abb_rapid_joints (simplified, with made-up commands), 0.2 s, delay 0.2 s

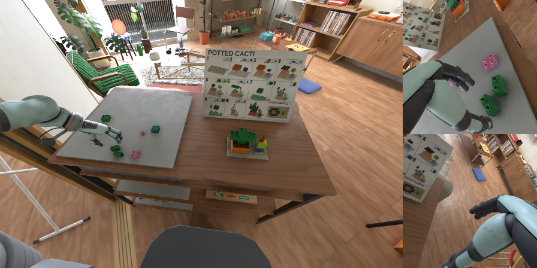R joints 112 97 -66 107 -132 123 -164, 448 -367 378, -8 3 -100, 90 -42 -8, 81, tips 13 -10 103, 18 89 104, 3 90 105. L joints 85 101 -104 99 162 -55 -71, 421 414 60, 0 0 -100, -39 92 0, 54, tips 12 -6 104, 20 -72 105, 5 -73 105. Torso joints 231. Base. Head 7 43. Camera 147 11 500, 62 9 -78, 12 -99 -2
T_ROB_R: MoveAbsJ [111.8,96.6,-66.2,106.7,-132.2,123.3,-164.1], v10, fine, tool0;
T_ROB_R: g_MoveTo 80.6;
T_ROB_R: Set_thumb [12.7,-10.4,103.3];
T_ROB_R: Set_index [17.8,89.0,104.3];
T_ROB_R: Set_middle [3.4,89.6,105.3];
T_ROB_L: MoveAbsJ [85.2,101.3,-104.5,98.9,161.7,-54.7,-70.8], v10, fine, tool0;
T_ROB_L: g_MoveTo 54.1;
T_ROB_L: Set_thumb [12.3,-5.8,104.3];
T_ROB_L: Set_index [19.7,-72.2,105.4];
T_ROB_L: Set_middle [5.0,-72.7,104.9];
Set_torso [231.2];
Set_base [0.0,0.0,0.0];
Set_head [7.0,42.8];

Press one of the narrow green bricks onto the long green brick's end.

T_ROB_R: MoveAbsJ [111.8,96.5,-66.2,106.6,-132.3,123.4,-164.2], v10, fine, tool0;
T_ROB_R: Set_thumb [12.6,-10.3,103.3];
T_ROB_L: MoveAbsJ [86.1,100.5,-106.8,98.6,162.2,-53.1,-72.4], v50, fine, tool0;
T_ROB_L: g_MoveTo 44.2;
T_ROB_L: Set_thumb [12.3,-11.8,104.3];
T_ROB_L: Set_index [19.7,-67.2,105.4];
T_ROB_L: Set_middle [5.0,-67.7,104.9];
